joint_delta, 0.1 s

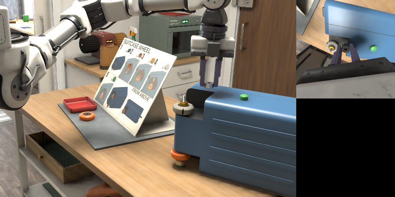R joints -30 111 82 90 68 97 -110, 732 -171 254, -1 0 -100, 72 -69 -1, 26. Torso joints 687. Camera 17 -795 519, 59 74 -32, 78 -62 2

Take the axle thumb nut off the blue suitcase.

R555495526416519503535474
